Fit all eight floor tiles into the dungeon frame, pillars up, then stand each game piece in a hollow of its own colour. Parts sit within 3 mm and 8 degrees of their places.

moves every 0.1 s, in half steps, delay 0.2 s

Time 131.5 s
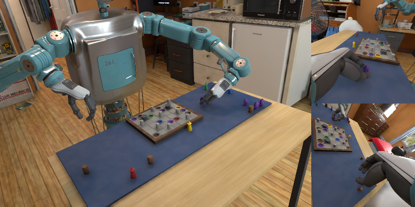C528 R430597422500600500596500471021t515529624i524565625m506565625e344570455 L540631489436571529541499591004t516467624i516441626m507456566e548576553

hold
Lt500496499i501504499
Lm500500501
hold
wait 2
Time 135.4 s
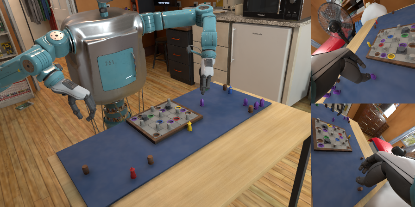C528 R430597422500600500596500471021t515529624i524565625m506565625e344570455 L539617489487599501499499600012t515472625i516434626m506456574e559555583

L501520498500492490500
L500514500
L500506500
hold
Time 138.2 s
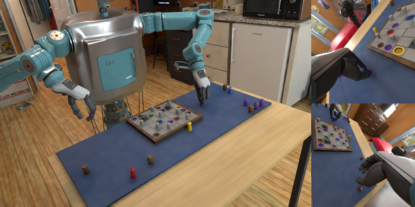C528 R430597422500600500596500471021t515529624i524565625m506565625e344570455 L539630490500600500466500594003t515467625i516441627m506456574e558560577

L500498500m500500497
L500492500t501494498m500500497
L496480499
L488464496m500500497
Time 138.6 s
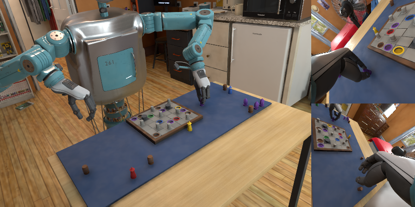C528 R430597422500600500596500471021t515529624i524565625m506565625e344570455 L539630490500600500466500594003t515467624i516441626m506456571e558560577

L468448493500504500500
L443440488500510500500m500500497
L420448483500514500500e492470458
L399464480500516500500
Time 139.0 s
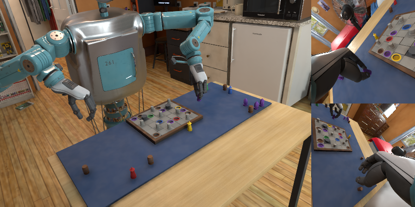C528 R430597422500600500596500471021t515529624i524565625m506565625e344570455 L534621489500600500468500595003t515467624i516441626m506456568e558557577

L389480477500516500500
L386496477500518500500
L392512479502518501500e472506422
L408526481502514501500e468512427
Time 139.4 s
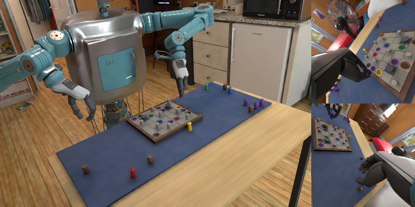C528 R430597422500600500596500471021t515529624i524565625m506565625e344570455 L513615484500600500479500598003t515467624i516441626m506456566e556553566

L431538487500510500500e473522443
L459540491
L478532496499504502500
L493520499
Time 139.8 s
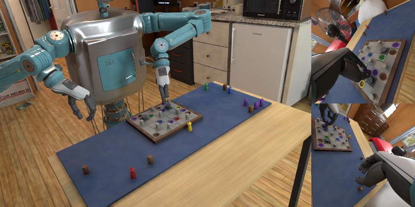C528 R430597422500600500596500471021t515529624i524565625m506565625e344570455 L496619481500600500488500599003t515467624i516441626m506456566e550556550

L500510500
hold
L500500500
hold
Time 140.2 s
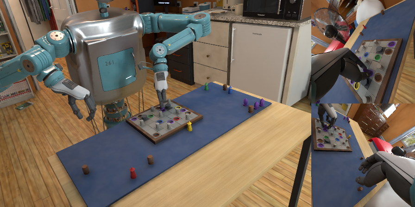C528 R430597422500600500596500471021t515529624i524565625m506565625e344570455 L494624480500600500490500599003t515467624i516441626m506456566e549559548

L500500500
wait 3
L500502500
L501504498
L501508498
L501510498
L500512500
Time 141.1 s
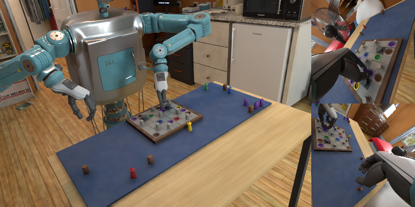C528 R430597422500600500596500471021t515529624i524565625m506565625e344570455 L494625480500600500490500599003t515467624i516441626m506456566e549560548

L500512500
L500510500
hold
L500502500
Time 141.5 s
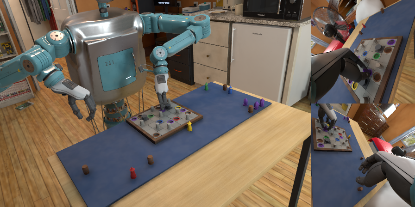C528 R430597422500600500596500471021t515529624i524565625m506565625e344570455 L494627480500600500490500599003t515467624i516441626m506456566e549561548

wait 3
Lt501496499i501504499m500500499
Lt500499500i500501500m500500499
Lt500501500i500499500m500500501
Lt500502500i500499500m500500501
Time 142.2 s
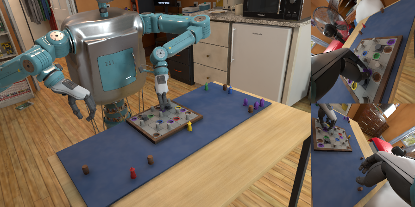C528 R430597422500600500596500471021t515529624i524565625m506565625e344570455 L494628480500600500490500599004t515468625i516441626m506456566e549562548

Lt500502500i500498500
Lt500503500i499497500
Lt500505500i499494500m500500502
Lt500503500
Lt500501500m500499503
Lm500500502
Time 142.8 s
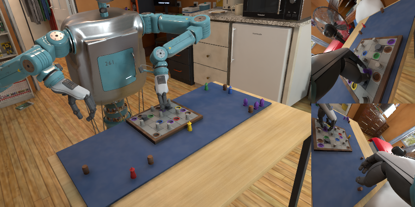C528 R430597422500600500596500471021t515529624i524565625m506565625e344570455 L494628480500600500490500599011t515472625i515436626m506456568e549562548

Lm500500502
Lm500500502
L500498500m500500502
L500492500m500500502
L503482502
L511466506500496500500m500500502
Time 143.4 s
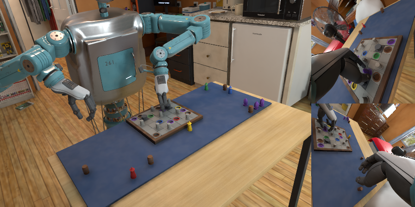C528 R430597422500600500596500471021t515529624i524565625m506565625e344570455 L494628480500600500490500599013t515472625i515434626m507455571e549562548

L527454514500490500500e514466524
L552456528500484500500m500501501e523466546
L575466541500476500500e529474566
L593480553500470500500e532488586
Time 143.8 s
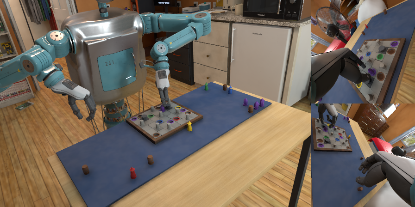C528 R430597422500600500596500471021t515529624i524565625m506565625e344570455 L497621482500600500486500599013t515472625i515434626m507456573e550557551

L604494559500466500500e530496597
L608500559501464498500
L608500559503464500500
L607500558502464501500
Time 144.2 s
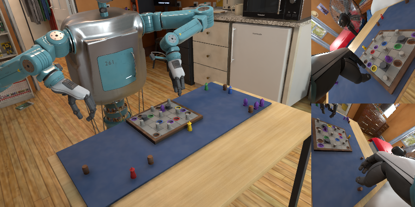C528 R430597422500600500596500471021t515529624i524565625m506565625e344570455 L515616492499600499466501594012t515472625i515434626m507456574e557554569

L608500559501464498500e502500588
L608500559501464498500e497496584
L608500559501464498500
L608500559501464498500
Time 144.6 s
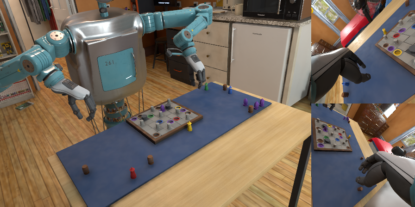C528 R430597422500600500596500471021t515529624i524565625m506565625e344570455 L538617505499600500443500582012t515472625i515434626m507457574e559555589

L605500557501464498500
L593504553500468500500
L576510542500474500500
L552516528501482498500
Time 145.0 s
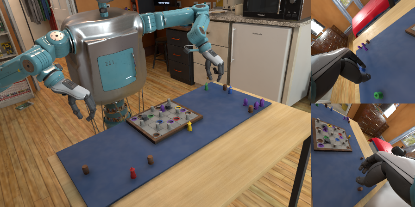C528 R430597422500600500596500471021t515529624i524565625m506565625e344570455 L561616517500600500423500564012t515472625i515434626m507457574e557556604

L529518515501490498500
L511516506
L503510502
L500504500
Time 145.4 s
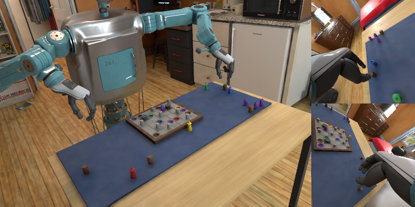C528 R430597422500600500596500471021t515529624i524565625m506565625e344570455 L573619524500600500415500553012t515472625i515434626m507457574e556557609

hold
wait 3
L500502500t500502500i500498500
L500506500t500503500
L500514500
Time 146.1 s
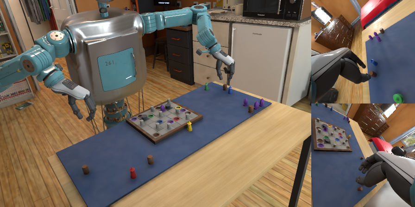C528 R430597422500600500596500471021t515529624i524565625m506565625e344570455 L573621524500600500415500552012t515472625i515434626m507457574e556558609

L498520499
L500528500
L500534500
L500532500e502500494
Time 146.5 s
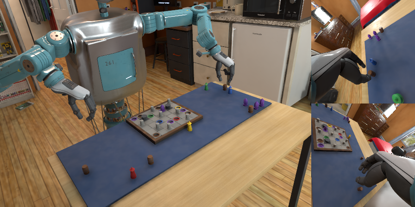C528 R430597422500600500596500471021t515529624i524565625m506565625e344570455 L573623524500600500415500552016t515475625i515432626m507457574e556558609

L500524500
L500514500
L500510500
hold
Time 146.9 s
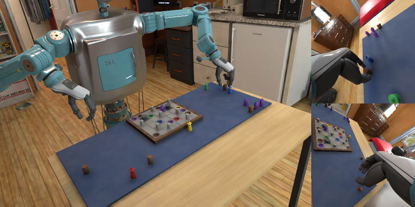C528 R430597422500600500596500471021t515529624i524565625m506565625e344570455 L573629524500600500415500552016t515475625i515432626m507457574e556559607

hold
hold
Lt501494500i501507500
hold
Lt500494500i500508500
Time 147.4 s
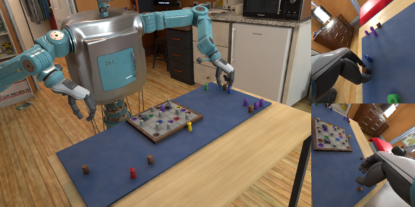C528 R430597422500600500596500471021t515529624i524565625m506565625e344570455 L573631524500600500415500552016t515475625i515432626m507457574e556559607

Lt500495500i500508500
Lt500499500i500503499
Lt500496499i501506498
Lt500493498i501507497m500500497
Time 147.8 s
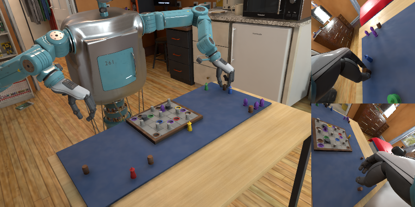C528 R430597422500600500596500471021t515529624i524565625m506565625e344570455 L573631524500600500415500552007t515470625i515440627m507457574e556559607

Lt501491498i501508498
L500498500m500500497
L500494500t501492498m500500497
L494478498498502499500m500500497
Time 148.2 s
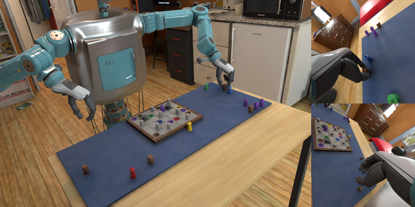C528 R430597422500600500596500471021t515529624i524565625m506565625e344570455 L573631524500600500415500552006t515469625i516441626m507456571e556559607

L485458493500506500500
L464444484500512500500m500500497
L435438472500522500500
L413446462500530500500
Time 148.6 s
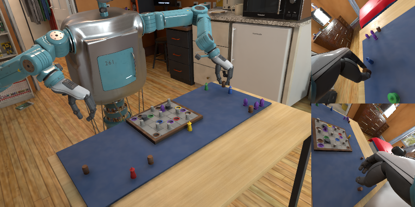C528 R430597422500600500596500471021t515529624i524565625m506565625e344570455 L571624523500600500416500555006t515469625i515441626m507456568e556558608

L397464453500538500500e509486459
L388482448502540501500e513482444
L387492450502540501500
L386498451500540500500
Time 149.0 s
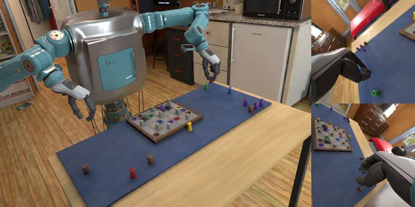C528 R430597422500600500596500471021t515529624i524565625m506565625e344570455 L552615514501600500432501573006t515469625i515441626m507456566e557556604

L384500450499542502500
L384500450499542502500e501494414
L387500450499540502500e493492405
L387502450500540500500e486494401
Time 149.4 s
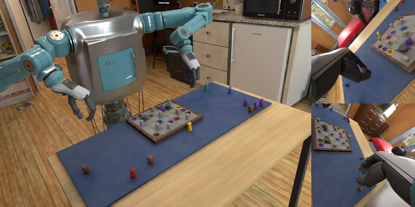C528 R430597422500600500596500471021t515529624i524565625m506565625e344570455 L528614504501600500456500590006t515469625i515441626m507456566e559554588

L384504450502542501500e477500396
L392514453500540503500e473508405
L404528458499534502500e470518415
L426538468499526502500e472524435
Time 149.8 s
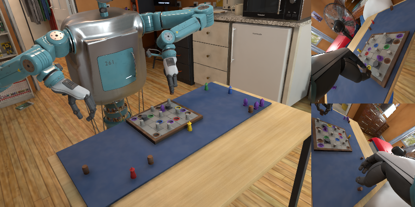C528 R430597422500600500596500471021t515529624i524565625m506565625e344570455 L503615493501600501485499599006t515469625i515441626m507456566e556553566

L452544480499518502500
L477538490
L492522497
L498510499500502500500
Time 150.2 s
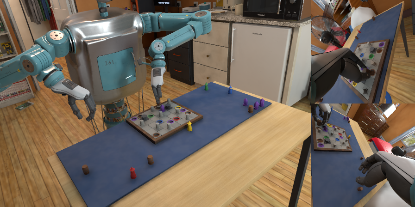C528 R430597422500600500596500471021t515529624i524565625m506565625e344570455 L489623487500600500502500600006t515469625i515441626m507456566e550557552

hold
hold
hold
hold
hold
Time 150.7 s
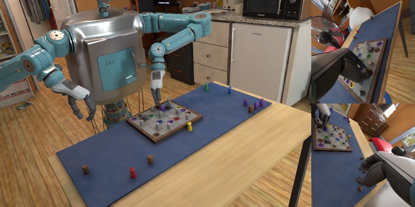C528 R430597422500600500596500471021t515529624i524565625m506565625e344570455 L489625487500600500503500600006t515469625i515441626m507456566e550560551

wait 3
L500502497
L500506497
L501510498
L500512500
L500510500
L500508500
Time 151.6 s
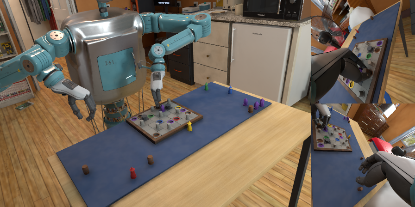C528 R430597422500600500596500471021t515529624i524565625m506565625e344570455 L489626486500600500503500600006t515469625i515441626m507456566e550560550

L500506500
hold
hold
hold
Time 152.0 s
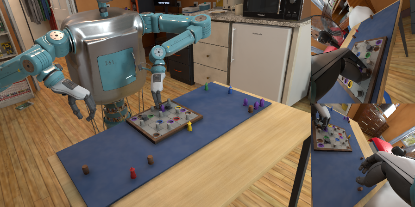C528 R430597422500600500596500471021t515529624i524565625m506565625e344570455 L489628486500600500503500600006t515469625i515441626m507456566e550562550

hold
Lt501495499i501505499
Lt500499500i500501500
Lt500501500i500499500
Lt500502500i500499500
Lt500502500i500498500
Lt500502500i499497500
Lt500506500i499492499m500500502
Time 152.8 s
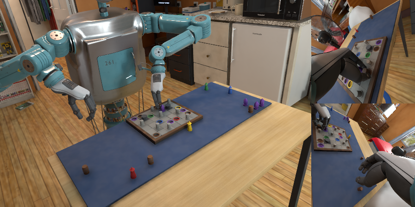C528 R430597422500600500596500471021t515529624i524565625m506565625e344570455 L489628486500600500503500600008t515471625i515439627m507456566e550562550

Lt500504500m500500505
Lt500501499i500496499
Lm499500505
L500498500m499500502
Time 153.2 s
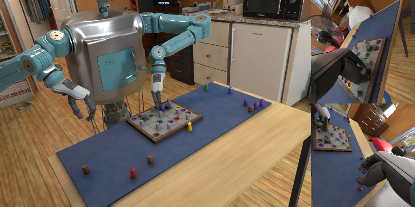C528 R430597422500600500596500471021t515529624i524565625m506565625e344570455 L489628486500600500503500600016t515476625i515432626m507456570e550562550

L500492500m500500502
L500482500m500500502
L502464501
L508452499500498500500e505462507
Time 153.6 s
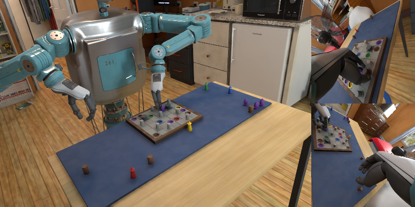C528 R430597422500600500596500471021t515529624i524565625m506565625e344570455 L489627486500600500503500600015t515474624i515432625m506457573e550562551

L525454497500494500500
L548464497500490500500
L581480494500484500500
L606494491500480500500
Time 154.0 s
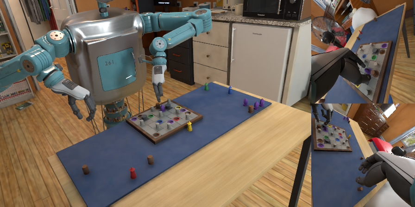C528 R430597422500600500596500471021t515529624i524565625m506565625e344570455 L493618486500600500500500600015t515474624i515432625m506457574e551555552

L620500490500476500500e522494560
L625500489500474500500e517494554
L627500490500474500500e513496548
L627500490500474500500
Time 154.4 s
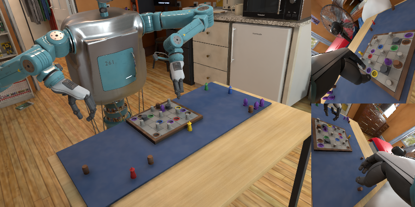C528 R430597422500600500596500471021t515529624i524565625m506565625e344570455 L515617484500600500485500599015t515474624i515432625m506457574e556553564

L627500490500474497500
L627500490500474497500
L624500491500474500500
L625500489500474500500e500498500
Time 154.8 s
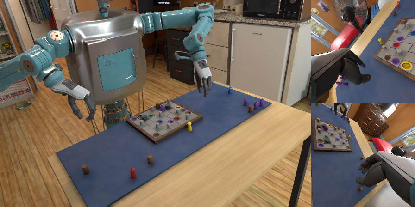C528 R430597422500600500596500471021t515529624i524565625m506565625e344570455 L542616482500600500466500594015t515474624i515432625m506457574e558553573

L625498489498474499500e498494493
L625498489500474497500
L626500492501474498500
L623502489500476500500
